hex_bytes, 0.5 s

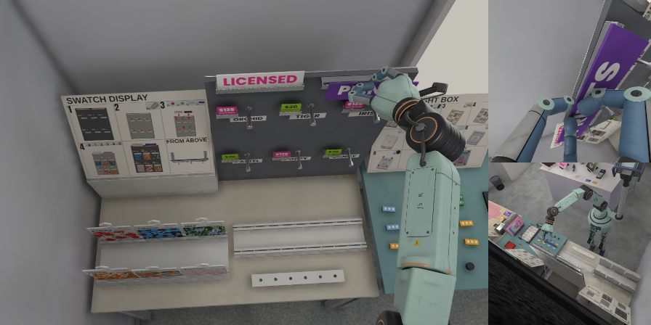R 285 748 550, -19 46 87, -26 83 -50, 21, tips 0 15 130, 17 11 108, -16 11 108. Base. Camera 1425, 0 91 41, 100 0 0

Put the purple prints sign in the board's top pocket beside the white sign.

81A6C99D28937F97B5D12800800800800800800800800800800800800
